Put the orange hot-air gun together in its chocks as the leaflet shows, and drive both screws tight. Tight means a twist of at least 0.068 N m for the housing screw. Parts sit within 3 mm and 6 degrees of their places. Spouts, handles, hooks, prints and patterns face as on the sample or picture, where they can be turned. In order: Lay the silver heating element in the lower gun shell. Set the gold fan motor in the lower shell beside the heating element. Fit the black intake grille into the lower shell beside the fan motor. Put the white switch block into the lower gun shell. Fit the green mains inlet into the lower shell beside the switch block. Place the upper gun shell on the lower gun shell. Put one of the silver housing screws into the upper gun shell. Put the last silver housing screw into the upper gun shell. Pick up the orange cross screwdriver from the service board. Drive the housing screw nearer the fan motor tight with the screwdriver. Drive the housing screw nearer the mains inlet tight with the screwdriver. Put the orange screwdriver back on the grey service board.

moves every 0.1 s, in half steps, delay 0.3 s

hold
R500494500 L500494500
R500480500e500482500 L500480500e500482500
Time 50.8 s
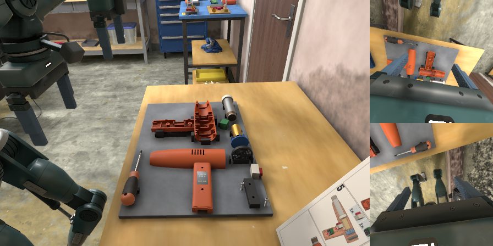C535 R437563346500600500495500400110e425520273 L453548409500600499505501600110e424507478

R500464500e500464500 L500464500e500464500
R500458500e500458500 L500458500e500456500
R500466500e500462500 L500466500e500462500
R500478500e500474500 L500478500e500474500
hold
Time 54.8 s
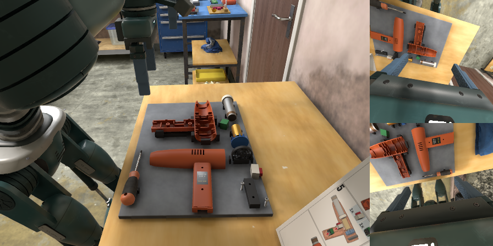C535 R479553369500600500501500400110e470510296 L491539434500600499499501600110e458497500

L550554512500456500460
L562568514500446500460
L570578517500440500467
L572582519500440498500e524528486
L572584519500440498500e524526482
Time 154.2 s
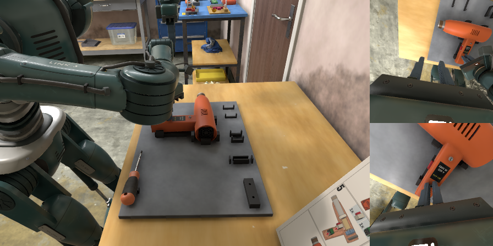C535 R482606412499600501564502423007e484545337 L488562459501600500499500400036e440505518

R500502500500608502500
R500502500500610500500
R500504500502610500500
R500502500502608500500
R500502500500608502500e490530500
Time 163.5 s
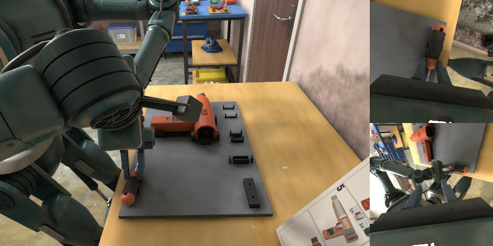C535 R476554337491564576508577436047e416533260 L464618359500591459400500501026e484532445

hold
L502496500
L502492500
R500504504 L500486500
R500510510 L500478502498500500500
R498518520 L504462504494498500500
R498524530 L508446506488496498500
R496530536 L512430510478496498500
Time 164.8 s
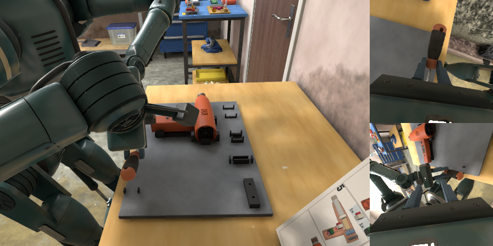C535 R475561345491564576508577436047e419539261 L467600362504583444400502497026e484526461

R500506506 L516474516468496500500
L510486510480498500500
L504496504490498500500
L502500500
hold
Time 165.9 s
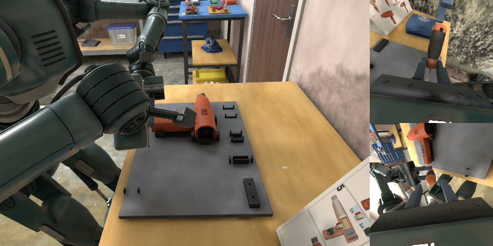C535 R475566351491564576508577436047e422544262 L475584370511550414401501487026e473540490

R496530538
R496534542
R496532538
R496528532
R496518522
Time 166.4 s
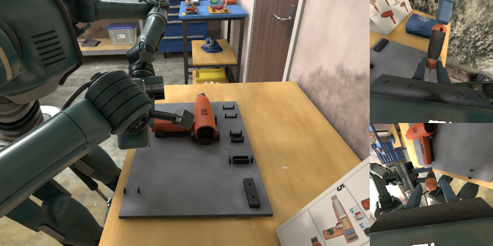C535 R474571357491564576508577436047e425549264 L475584370511550414401501487026e473540490

R498510512
hold
hold
R500500500500500500473
hold
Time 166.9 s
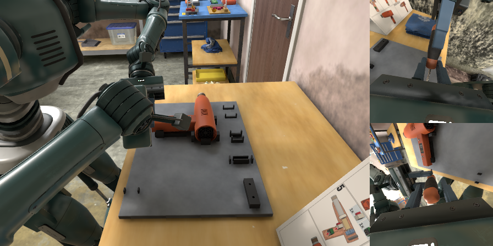C535 R473578365491564576508577436047e429556268 L475584370511550414401501487026e473540490

hold
hold
hold
hold
hold
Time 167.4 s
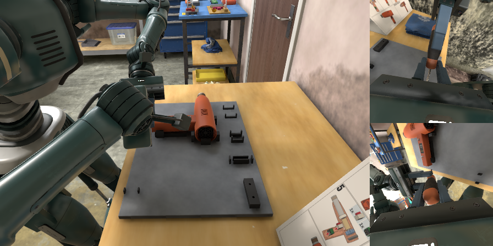C535 R473578365491564576508576436028e429556268 L475584370511550414401501487026e473540490

R500500500500500500490
hold
hold
hold
hold
hold
hold
L500500500500500500518
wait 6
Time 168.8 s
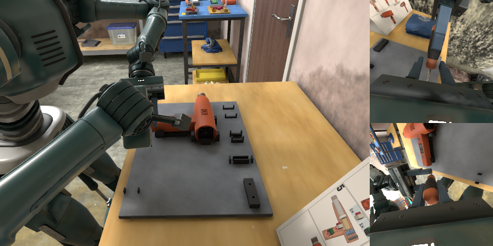C535 R473578365491565576507576436028e429556268 L475584370511550414401501487044e473540490

hold
Le496512502
Le490530506
Le484546508
L500498500500500498500e480556508
L500498498e478560506
Le476560502
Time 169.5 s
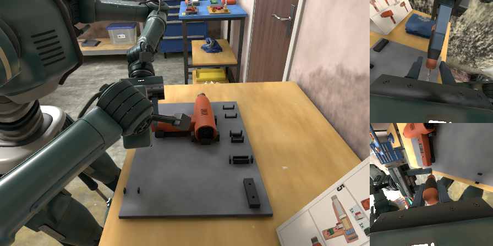C535 R473578365491564576508576436028e429556268 L475584370511550414401501487044e472543491

Le472562500
Le468564498
L500498498498500500500e468564492
Le466564488
L502498498e462564484
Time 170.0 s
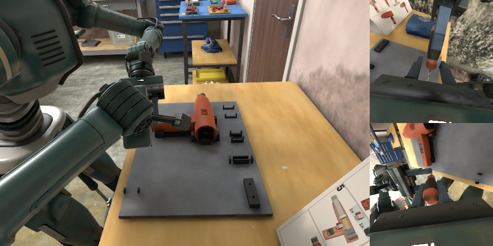C535 R473578365491564576508576436028e429556268 L475584370511551415401501488044e464563492

L502498498500498498500e460564478
L500498500e460558478
L500496508e472534490
L498492516e486506510
L500486530
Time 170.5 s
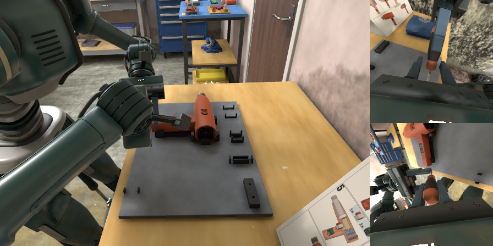C535 R473578365491565576508576436028e429556268 L475584370512550414401501487044e454580487

L500482544
R506496510496498496500 L506486564
R512492520492494492500 L513494582498500500500
R518484536486486486500 L523506596496500500500
R528476552478480480500 L531518602
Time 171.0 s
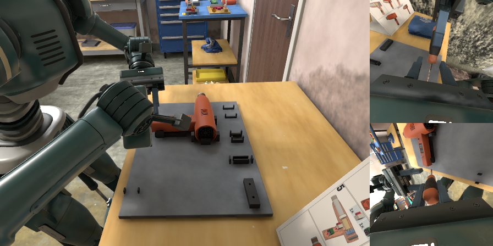C535 R473578365492565576508576436028e429556268 L474580378512550414401502487044e451578492

R535472566474476476500 L539524606496500500500
R541468574472472474500 L541528608
R541466578470470474500 L541530610496500500500
R541468578468468476500 L539528606496502498500
R543470576468466480500 L533524594496502498500
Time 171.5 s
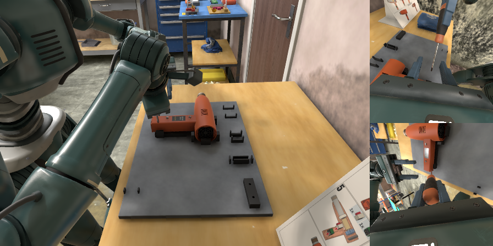C535 R481572378492579561532560426028e451561281 L482584406512548413401501487044e435565514

R543470578468464480500 L529520582
R541478576464458482500e559404616 L520516558
R539486572460454484500e543382614 L512510538
R536498558464458486500e523404598 L508504518
R528506544470462490500e505430582 L502502504500500500500
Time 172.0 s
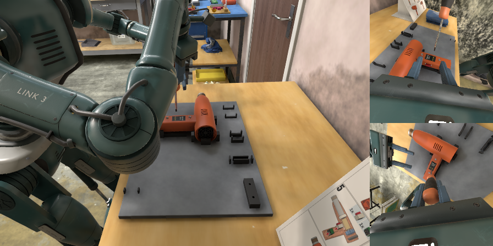C535 R494563402495596526569522432028e482541321 L492591434512545411401502487044e422556523

R518512528480474494500e500462554
R510512514490486496500e500488532
R504508504e500496510
hold
hold
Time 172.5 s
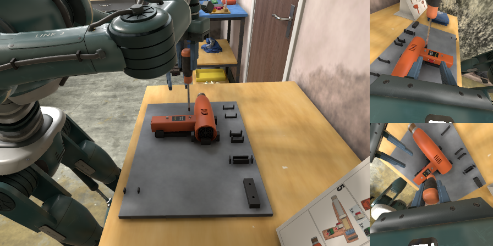C535 R500564413499600501587501451028e485525340 L493591436512544411401502488044e422557523

hold
L500500500
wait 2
R500504500
R500508500498500502500
R498512500
